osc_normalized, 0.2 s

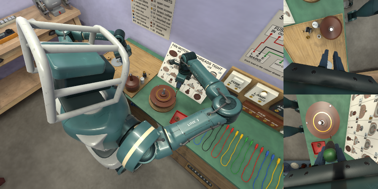R 496 -116 240, 0 0 -100, 97 23 0, 29. L 403 285 232, 0 0 -100, -91 41 0, 17. Base. Camera -10 -288 928, 36 37 -85, 68 -74 -3

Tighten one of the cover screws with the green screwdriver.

[0.004, 0.003, 0.000, -0.010, 0.001, -0.636, 0.99, 0.000, 0.000, 0.000, 0.000, 0.000, 0.000, 0.70, 0.000, 0.000, 0.000]
